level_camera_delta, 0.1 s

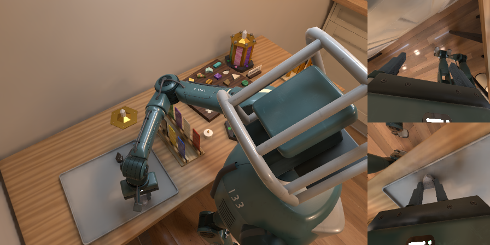R -138 896 379, 0 100 0, -95 0 -32, 28. L -110 690 -55, 0 100 0, 10 0 99, 110. Base. Camera 922, 0 78 62, 100 0 0

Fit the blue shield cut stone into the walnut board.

R500495500500500500472 L500500500 B500500500
